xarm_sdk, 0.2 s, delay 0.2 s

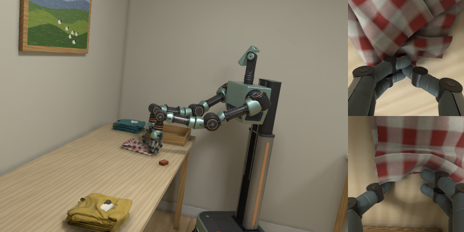R 656 -92 18, 2 0 -100, 95 -31 2, 41, tips 0 -30 145, 12 28 147, -12 28 147. L 662 101 17, 3 -2 -100, -86 -50 -2, 0, tips 0 3 141, 12 -1 142, -12 -7 145. Base. Camera 1087 2003 646, -26 -95 -19, -96 24 12
right.set_servo_cartesian([656.1, -92.3, 18.0, 179.0, 0.0, 71.9])
right.set_gripper_position(277)
right.move_thumb(0.0, -29.8, 145.5)
right.move_index(11.5, 28.4, 146.6)
right.move_middle(-11.5, 28.5, 146.8)
left.set_servo_cartesian([662.1, 100.6, 17.4, -178.9, -2.0, -59.7])
left.set_gripper_position(0)
left.move_thumb(0.0, 3.4, 141.0)
left.move_index(11.5, -1.1, 141.8)
left.move_middle(-11.5, -6.8, 145.0)
base.move(0.0, 0.0, 0.0)

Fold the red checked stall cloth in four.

right.set_servo_cartesian([655.9, -92.2, 16.8, 179.1, 0.0, 71.9])
right.set_gripper_position(281)
right.move_index(11.5, 29.2, 146.5)
right.move_middle(-11.5, 28.7, 146.8)
left.set_servo_cartesian([658.5, 106.2, 40.7, -179.0, -2.0, -59.7])
left.move_thumb(0.0, -11.9, 131.9)
left.move_index(11.5, 7.9, 137.8)
left.move_middle(-11.5, 9.0, 137.5)
base.move(0.1, 0.1, 0.0)
